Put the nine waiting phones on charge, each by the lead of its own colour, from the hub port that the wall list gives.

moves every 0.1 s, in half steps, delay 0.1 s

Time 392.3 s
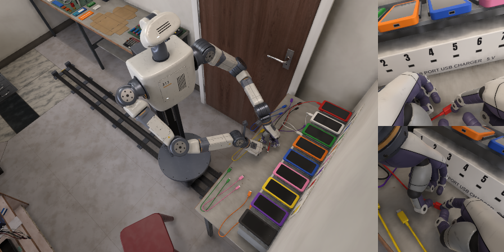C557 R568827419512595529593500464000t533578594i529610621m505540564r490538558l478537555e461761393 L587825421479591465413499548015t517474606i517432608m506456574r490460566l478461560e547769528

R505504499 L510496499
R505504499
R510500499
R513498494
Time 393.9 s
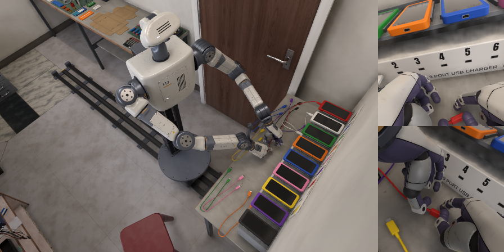C557 R574829416512595529593500464000t533578594i529610621m505540564r490538558l478537555e468756397 L591824421485593466408500540015t517474606i517432608m506456574r490460566l478461560e545772525

R493480505
R483480509
R476488509
R479496509
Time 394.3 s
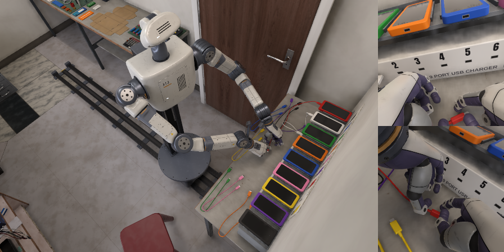C557 R572826417512595529593499464000t533578594i529610621m505540564r490538558l478537555e466757394 L591824421485593466408500540015t517474606i517432608m506456574r490460566l478461560e545772525

R487506506
R494512503
R499512502
hold
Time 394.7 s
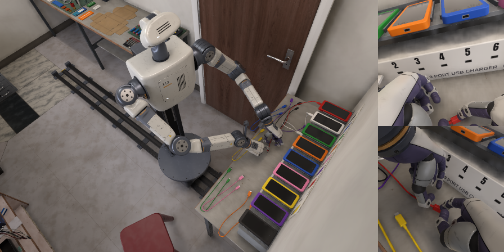C557 R569827418512595529593500464000t533578594i529610621m505540564r490538558l478537555e463758392 L591824421485593466408500540015t517474606i517432608m506456574r490460566l478461560e545772525

hold
Ri500499501
hold
hold
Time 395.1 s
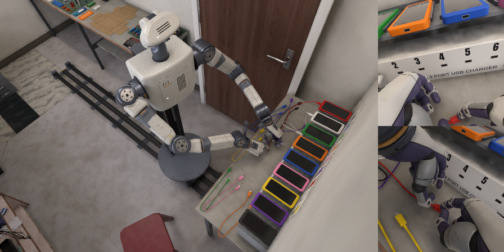C557 R569827418512595529593499464000t533578594i529610621m505540564r490538558l478537555e463759392 L591824421485593466408500540015t517474606i517432608m506456574r490460566l478461560e545772525

R500498500
R499494502
R497494501
R496498502
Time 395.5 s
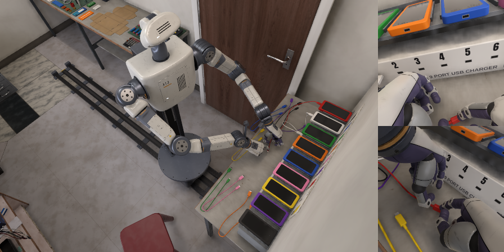C557 R569827418512595529593500464000t533578594i529609622m505540564r490538558l478537555e463759392 L591824421485593466408500540015t517474606i517432608m506456574r490460566l478461560e545772525

R496504502
R499508502i500501500
R500508500
R501504498
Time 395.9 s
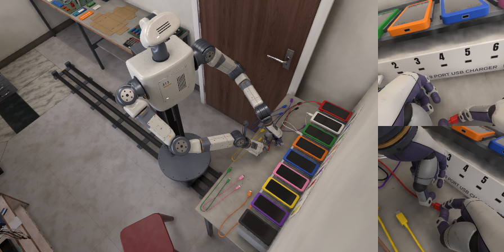C557 R569827419512595529593499464000t533578594i529611621m505540564r490538558l478537555e463759392 L591824421485593466408500540015t517474606i517432608m506456574r490460566l478461560e545772525

R504502498i500501499
R509500496
R512500495i499500500
R512500495i499497501
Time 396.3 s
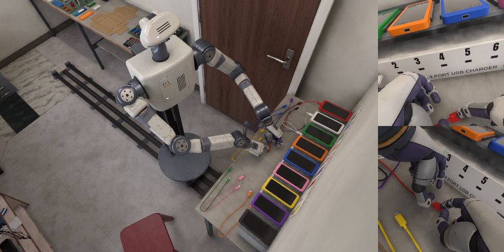C557 R570827418512595529593499464000t533578594i529612620m505540564r490538558l478537555e463759392 L591824421485593466408500540015t517474606i517432608m506456574r490460566l478461560e545772525

R512502495
R512502495
R511504497
R509506496
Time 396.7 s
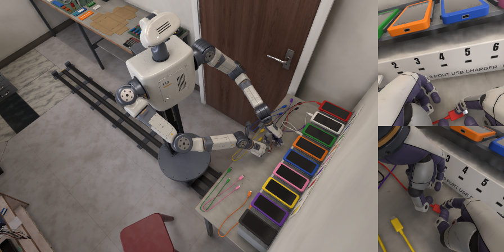C557 R572828417512595529593500464000t533578594i529610621m505540564r490538558l478537555e466758395 L591824421485593466408500540015t517474606i517432608m506456574r490460566l478461560e545772525

R507510495
R505510499
R503506499
hold
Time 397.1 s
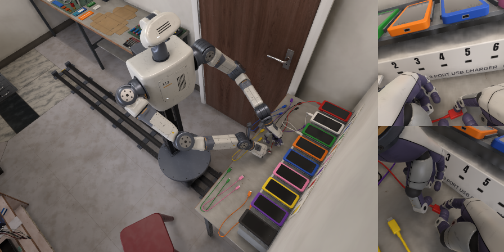C557 R574829417512595529593500464000t533578594i529610621m505540564r490538558l478537555e468757397 L591824421485593466408500540015t517474606i517432608m506456574r490460566l478461560e545772525

hold
R500502500
Ri500501500
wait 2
L499520490
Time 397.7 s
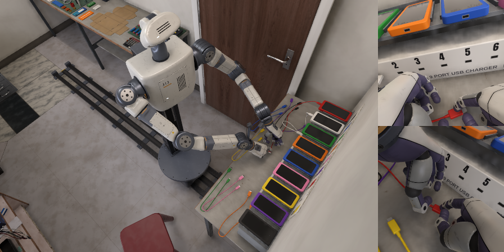C557 R573829416512595529593499464000t533578594i529610621m505540564r490538558l478537555e468757397 L591824421485593466408500540015t517474606i517432608m506456574r490460566l478461560e545772525

L498538480
L496542479
L496534486
L499526495
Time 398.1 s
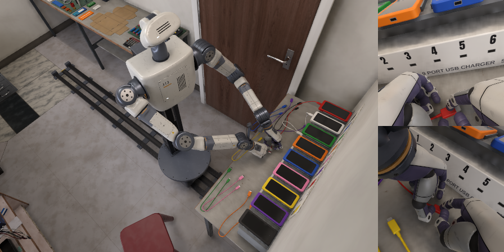C557 R574829416512595529593499464000t533578594i529610621m505540564r490538558l478537555e468757397 L590830418485593466408499540015t517474606i517432608m506456574r490460566l478461560e544774521

L500520496
L499512497
hold
hold
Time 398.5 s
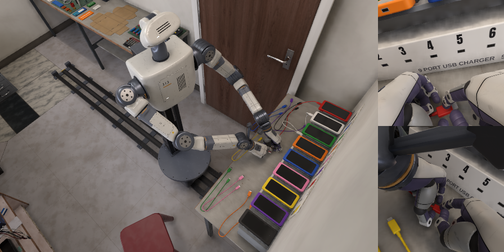C557 R573829416512595529593499464000t533578594i529610621m505540564r490538558l478537555e468757397 L590833417485593466408500540015t517474606i517432608m506456574r490460566l478461560e543776519

Lt501496501i500505500
Ri500500499
hold
Lt500497500i501505500
Ri499498501 Li501505500
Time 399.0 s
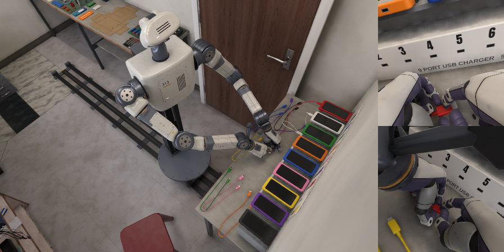C557 R573829416512595529593499464000t533578594i529610621m505540564r490538558l478537555e468757397 L590833417485593466408500540010t518471606i518436608m506456574r490460566l478461560e542776519

Ri499498501 Lt500502500i501505500
Lt500501500i500501500
Lt500498499i500503498m500500498r500500499l501500499
Lt500494498i501505497m500500497r500500497l501500497
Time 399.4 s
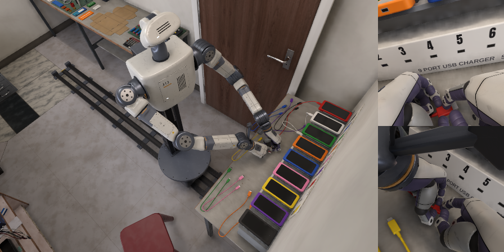C557 R574829416512595529593499464000t533578594i529609621m505540564r490538558l478537555e468757397 L590833417485593466408500540008t518471606i519440608m506456574r490460566l478461560e542776519

Lt500493498i501506497m500500497
Ri500499501 Li501506498m500500497r500500497l501500497
Lt500494498i501507497m500500497r500500497l500500498
R499492497 Lm500500497l500500498
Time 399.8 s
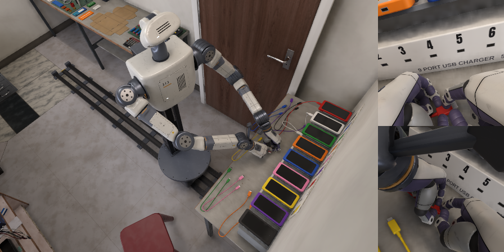C557 R573829417512595529593499464000t533578594i529609621m505540564r490538558l478537555e468757397 L590833417485593466408500540004t518468606i519441607m506456571r490460563l479461557e542776519

R496476491i499500500 Li501508496m500500497r500500497l500500498
R483462477502504501500i500501500 Lm500500497l500499498
R461458455503510499500e451496428 Lm500500497r500499497l500499498
R442458437506514497500 L502500501
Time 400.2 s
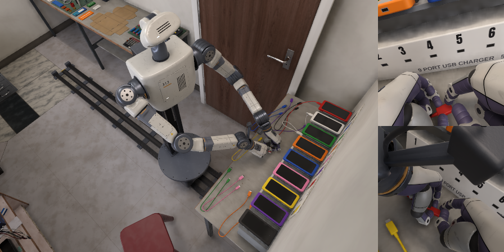C557 R572825415512595529593500463000t533578594i528609622m505540564r490538558l478537555e465757392 L590833417485593466408500540004t518468606i518441607m507456567r491460559l479460554e542776519

R427464426509516496500 L502496501m500500497l500499498
R423466426509518496500 L500488500m500499498r499499498
R423468426509520496500e407504437 L500478500t500497498i501506497m500499498
R423468428509520496500e410496444 L500470500t500499499i501504498m500499500r499499499
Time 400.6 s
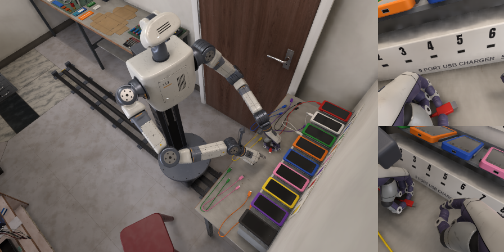C557 R558817400518593532588499452000t533578594i529610622m505540564r490538558l478537555e448758376 L590833417485593466408500540004t518467606i518441608m507456563r490459557l478459552e543775520

R426468428508518498500 L500462500m500500501r500499500
R443476447505512499500 L500466500r500499501l500500501
R472490472503506499500 L502482501m500500501
hold
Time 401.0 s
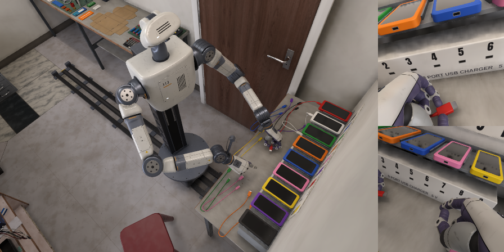C557 R544810386525591534581500441000t533578594i529610622m505540564r490538558l478537555e431757366 L590825417485593466408500540005t518468606i518440608m507455564r490458557l478459551e544774521

hold
hold
hold
L513478514500488500500
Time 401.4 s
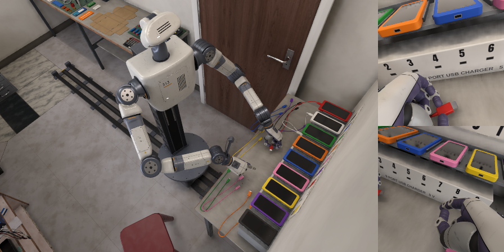C557 R543810385525591534581500441000t533578594i529610622m505540564r490538558l478537555e430757366 L590825417485593466408500540005t518468606i518440608m507455564r490458557l478459552e544774521

L524460530498476499500
L526464531498468499500
L516482521500464500500m500501501
L511490513500462500500
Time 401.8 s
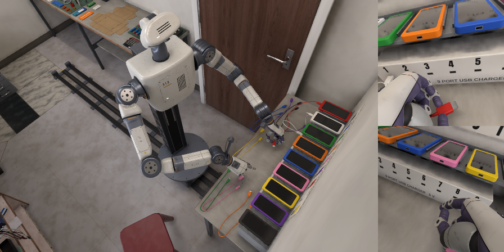C557 R543810385525591534581500441000t533578594i529610622m505540564r490538558l478537555e430757366 L594819422490592463404500527005t518468606i518440608m507455564r490458557l478459552e543774523

L507496511500462500500
L507498508499462497500t499499499e471524474
L507500508501462498500
L507502508500462500500
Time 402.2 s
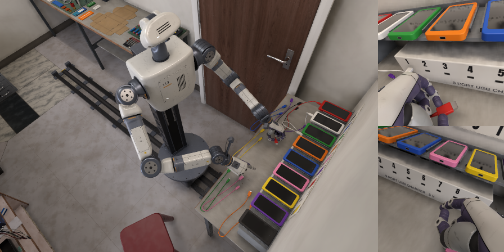C557 R543810385525591534581500441000t533578594i529610622m505540564r490538558l478537555e430757366 L596818424501592462400501500004t518468606i518440608m507456565r490458557l478459552e536780519

L506504506500464500500
L504504505499464497500
L504502505499464497500
L504504505500464500500
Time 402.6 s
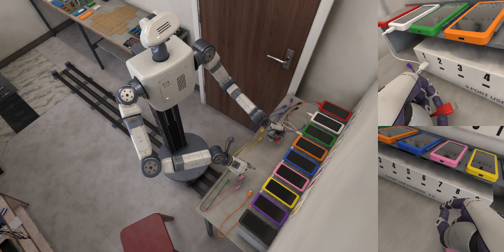C557 R543810385525591534581500441000t533578594i529610622m505540564r490538558l478537555e430757366 L598818425512592463404501473004t518468606i518440608m507456565r490458557l478459552e530784511

L507504504500462500500
L507504504501462498500
L508504502501462498500
L512506500500464500500e496500451
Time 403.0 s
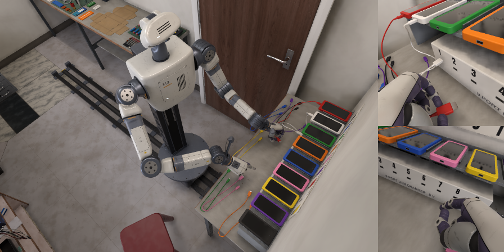C557 R543810385525591534581500441000t533578594i529610622m505540564r490538558l478537555e430757366 L600819427522592467414502448004t518468606i518440608m507456565r490458557l478459552e526787501

L515508495500466500500e504496449
L525512484500474500500
R500500500 L530514476500484500500
L523510481500492500500
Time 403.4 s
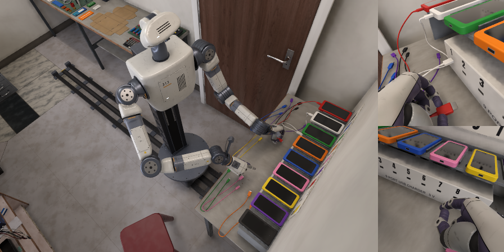C557 R543810385525591534581500441000t533578594i529610622m505540564r490538558l478537555e430757366 L603821426529592473429502430004t518468606i518440608m507456565r490458557l478459552e526786491

hold
L502500501
hold
hold
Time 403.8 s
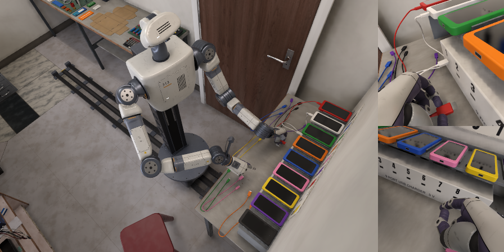C557 R543810385525591534581500441000t533578594i529610622m505540564r490538558l478537555e430757366 L606822423530592474431502427004t518468606i518440608m507456565r490458557l478459552e527785486

hold
L511502488503498499500e520492489
L522502478504494498500e538482478
L527500476504494498500e535480472
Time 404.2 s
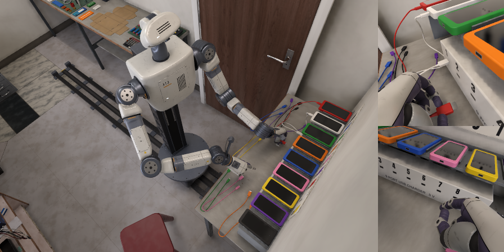C557 R543810385525591534581500441000t533578594i529610622m505540564r490538558l478537555e430757366 L607822423530592474432502427004t518468606i518440608m507456565r490458557l478459552e529785486

L520500481502494501500e519486474
hold
L502498497
hold
